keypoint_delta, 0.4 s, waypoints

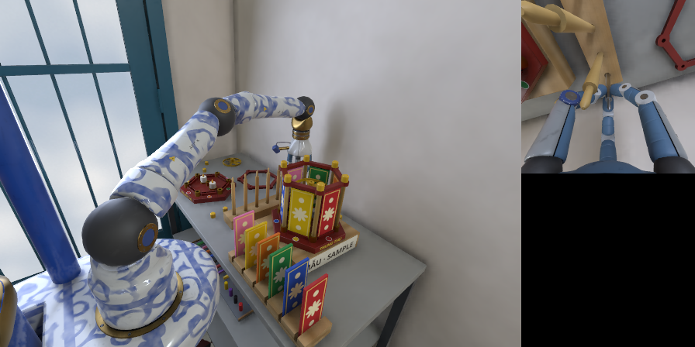R 146 431 833, 1 100 1, 25 -1 97, 8, tips 0 -11 147, 10 6 147, -11 6 147. Base. Camera 542, 1 46 89, 100 -2 0

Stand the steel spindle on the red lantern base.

R500478499502500508498500492t500513494i483491490m516491491 B500500500
